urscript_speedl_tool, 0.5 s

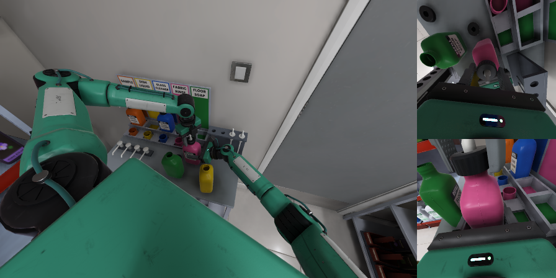R -92 651 460, -91 30 27, 29 1 96, 62. L -88 552 458, 0 100 0, 74 0 68, 53. Base. Camera 739, 0 76 64, 100 0 0

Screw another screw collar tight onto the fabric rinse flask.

speedl(in_tool([0.000, 0.000, 0.000, 0.00, 0.00, 0.00]), a=5) # right
rq_move(122) # right
speedl(in_tool([0.000, 0.000, 0.001, 0.01, 0.00, 0.06]), a=5) # left
rq_move(164) # left
set_base([0.000, 0.000, 0.000])
